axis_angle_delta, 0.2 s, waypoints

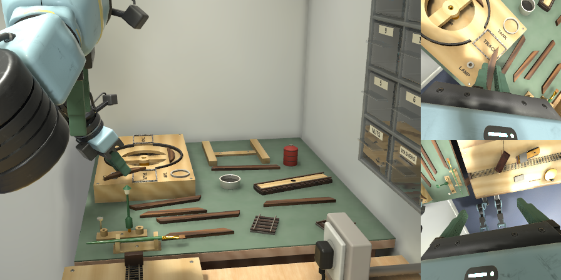R 422 -95 1119, 0 0 -100, 0 -100 0, 110. L 470 304 884, 48 28 -83, 51 -86 1, 16. Base. Camera 479 -835 1316, 16 94 -31, 99 -17 0

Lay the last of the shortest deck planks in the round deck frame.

right position: 0.0 0.0 0.0
left position: -0.2 3.2 0.3; rotation: 0.00 0.00 1.00 9.5; gripper: 1.1
base: 0.0 0.0 0.0
